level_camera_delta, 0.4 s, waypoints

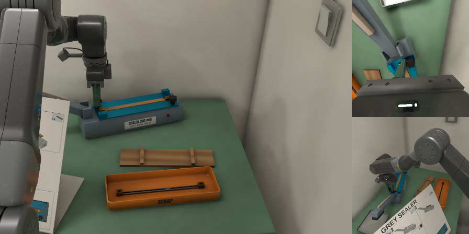R -198 694 1104, 0 100 0, -14 0 99, 24. Base. Camera 780, 3 56 83, 100 -5 0

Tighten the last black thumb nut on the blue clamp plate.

R501500501500598500476 B500500500
